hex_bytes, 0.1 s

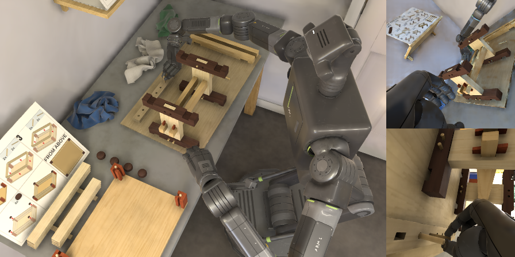R -163 1155 1056, -63 68 -38, 51 0 -86, 0, tips 15 38 124, 16 56 126, 7 44 68, -10 40 60, -20 40 54. L -11 962 502, -24 90 37, 19 42 -89, 41, tips 15 -19 125, 21 -74 126, 5 -75 126, -13 -75 121, -27 -77 110. Base. Camera 1223, -3 83 55, 100 3 0

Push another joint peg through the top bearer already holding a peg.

7FB7FF7F5800800800FFF8008008008008008008008017ED8018067EF7FB7FD7F2800800800800800800940800800800800800800800800800800800800800800800800800800
